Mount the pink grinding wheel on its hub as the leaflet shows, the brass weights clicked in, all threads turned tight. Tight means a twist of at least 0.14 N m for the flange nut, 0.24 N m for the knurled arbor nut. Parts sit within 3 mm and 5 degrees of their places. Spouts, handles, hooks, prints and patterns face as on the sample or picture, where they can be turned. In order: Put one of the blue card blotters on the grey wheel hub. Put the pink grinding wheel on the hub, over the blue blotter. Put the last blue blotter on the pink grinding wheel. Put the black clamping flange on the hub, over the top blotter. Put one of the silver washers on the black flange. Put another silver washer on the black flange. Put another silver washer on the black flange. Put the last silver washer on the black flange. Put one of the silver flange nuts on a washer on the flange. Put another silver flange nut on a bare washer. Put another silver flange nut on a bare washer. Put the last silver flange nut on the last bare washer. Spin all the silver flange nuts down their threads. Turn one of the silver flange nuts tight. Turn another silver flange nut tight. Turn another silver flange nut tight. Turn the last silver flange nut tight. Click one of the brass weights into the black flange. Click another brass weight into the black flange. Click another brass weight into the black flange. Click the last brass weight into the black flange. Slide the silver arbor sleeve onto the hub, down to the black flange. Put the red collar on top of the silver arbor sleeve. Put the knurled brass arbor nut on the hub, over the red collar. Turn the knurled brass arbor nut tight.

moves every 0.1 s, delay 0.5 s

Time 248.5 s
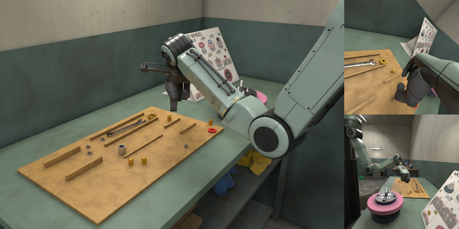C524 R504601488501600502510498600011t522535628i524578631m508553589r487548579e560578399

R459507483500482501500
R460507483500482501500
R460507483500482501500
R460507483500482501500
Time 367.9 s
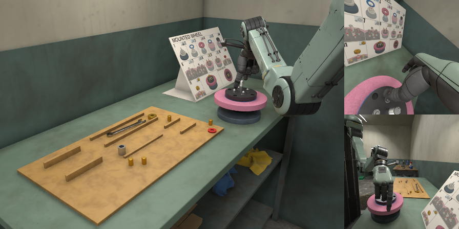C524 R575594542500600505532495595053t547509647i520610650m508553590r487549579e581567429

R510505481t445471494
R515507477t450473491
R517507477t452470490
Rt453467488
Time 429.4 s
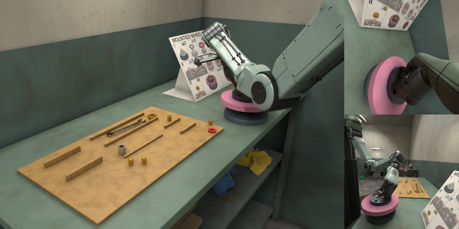C524 R569598522542587474538509592000t522542629i524568631m509553584r486550574e566564429

R500501498500462500500t500497500i499505500
R499501498500463500500t500498500
R499501499500464500500t501500500
R500501499500471500500t500501500
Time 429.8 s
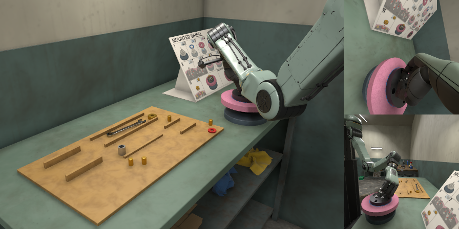C524 R569598523547587486512509599001t522540629i524569631m509553585r486550575e569568425

R501501499501485501500
hold
R500501500i500499500
R500501501499500500500
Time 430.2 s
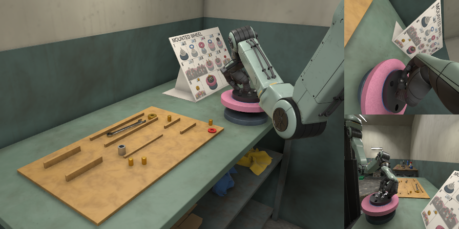C524 R568598523547587514456509589005t522538629i524573631m509553585r486550575e577575414

hold
hold
hold
Ri500499500m499500505r500499505
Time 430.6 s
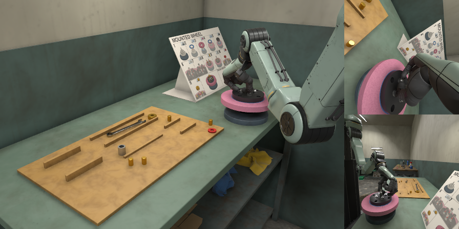C524 R568598523543587524439508579004t522539628i524574631m509553585r486550575e581577411

Rt500504500i500495500
hold
Rt500504500i500495500
Rt501499500i501495500
Rt501503498i501496497m500500499r500500499
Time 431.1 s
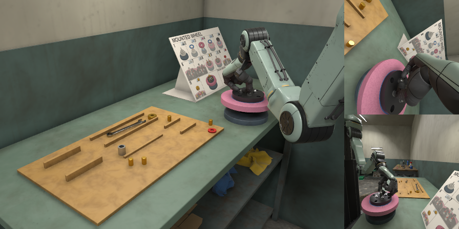C524 R568598523543587523439509579004t522539629i524573631m508553585r486549575e580577412

R500501500500501500500i501496497m500500498r500500498
R501501500500512500500t501505498i501496497
R501501501500525500500m500500498r500500498
R501501501501532499500i501495498
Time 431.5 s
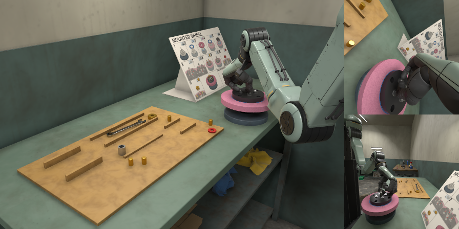C524 R568598523543587523439509579000t522542629i524569631m508552589r486549580e581577412

R501501501501534499500t500504499
R501501502500535500500
R501501502500535500500t501505498i501493497m500500499r500500499
R502501501500534500500
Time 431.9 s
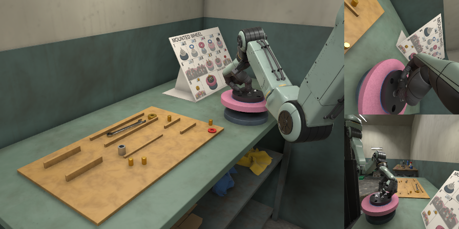C524 R568598523545587517450509586000t522542628i525569631m508552587r486549578e580577412

R502501501500533500500t502508497i501493497m500500499r500500499
R501501501500523499500
hold
Rt503510496i501492496m500500499r500501499
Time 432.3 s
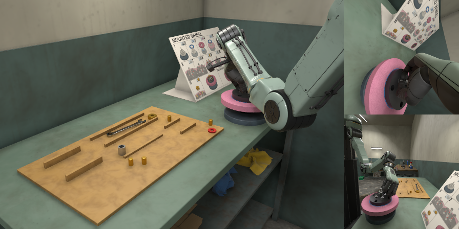C524 R569598523548587493500508600000t521541629i525568631m508552586r486549577e572572419

hold
Rt503511495i501491495m500500499
Rt502506498i501495498
Rt500499500i501500500m500500501r500499501
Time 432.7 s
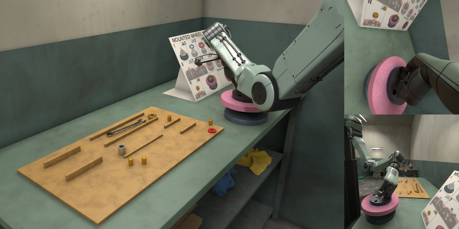C524 R569598522542587474539508592000t521540629i525567631m508552585r486549576e566564429

R500501500499489500500i500501500
R499502500499472500500t500499500
R499502498500463500500t500498500i500502500
R500501497500461500500i500502500
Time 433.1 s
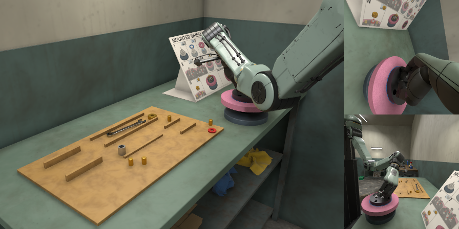C524 R569598522542587474539508592000t521541629i524567631m508552584r486550575e566564430

R500501498500461501500t500497500i500505500
R499501499500462501500t500498500
R499501499500464500500t500499500
R500501499501470500500t500501500i499502501
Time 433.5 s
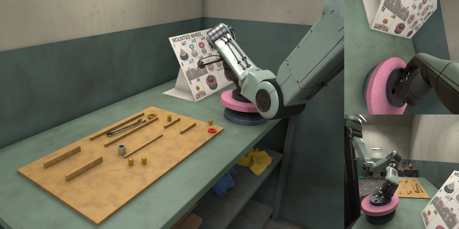C524 R569598523548587486514509599001t521539629i525568631m508552585r486549576e568567425

R500501499501483501500
hold
R501501501500499500500
hold
